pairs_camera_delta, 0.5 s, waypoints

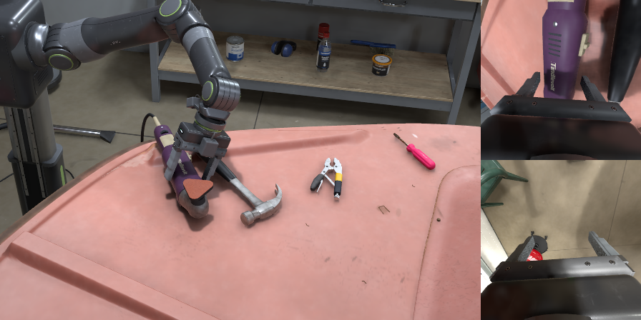R -1022 228 1602, -4 79 61, 99 12 -10, 110. L -119 38 1545, -37 86 35, 83 14 53, 82. Camera 2316, 3 -79 -61

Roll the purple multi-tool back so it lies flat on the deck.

R: position x=+0 y=+0 z=+0 rotation rx=-0.1 ry=+0.0 rz=+0.0 | L: position x=+0 y=+2 z=+1 rotation rx=-0.1 ry=+0.0 rz=-0.1 grip=-40
